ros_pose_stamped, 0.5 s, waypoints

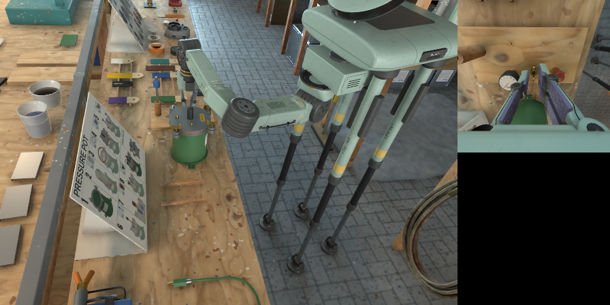R 589 -288 77, -1 0 -100, -96 28 1, 17. Base. Camera 1034 755 879, -40 -62 -67, -88 46 10
pose: {position: {x: 0.5892, y: -0.2879, z: 0.0769}, orientation: {x: 0.600, y: -0.800, z: -0.002, w: 0.002}}
gripper: {position: 0.0173}
base: {forward: 0.0000, left: 0.0000, turn_left: 0.000}

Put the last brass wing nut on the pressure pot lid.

pose: {position: {x: 0.5884, y: -0.2871, z: 0.0427}, orientation: {x: 0.589, y: -0.808, z: 0.001, w: -0.001}}
